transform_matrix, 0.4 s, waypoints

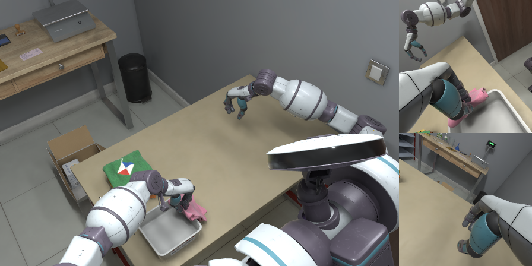R 779 -355 168, 3 10 -99, 100 6 4, 35, tips 22 30 153, 30 86 154, 6 86 155. L 564 112 120, 0 -2 -100, 2 100 -2, 0, tips 23 -39 154, 28 -59 153, 6 -57 153. Base. Camera -140 536 1307, 57 -42 -70, -63 -77 -5
right matrix: -0.063 0.998 0.031 0.779 0.993 0.060 0.101 -0.355 0.099 0.037 -0.994 0.168; gripper: 0.035; thumb: 0.022 0.030 0.153; index: 0.030 0.086 0.154; middle: 0.006 0.086 0.155
left matrix: -1.000 0.021 0.004 0.564 0.021 1.000 -0.017 0.112 -0.005 -0.017 -1.000 0.120; gripper: 0.000; thumb: 0.023 -0.039 0.154; index: 0.028 -0.059 0.153; middle: 0.006 -0.057 0.153
base: 0.000 0.000 0.000

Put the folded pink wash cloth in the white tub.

right middle: 0.006 0.086 0.154
left matrix: -1.000 0.026 0.004 0.560 0.026 1.000 0.007 0.166 -0.004 0.007 -1.000 0.081; thumb: 0.023 -0.060 0.148; index: 0.029 -0.050 0.150; middle: 0.006 -0.055 0.152
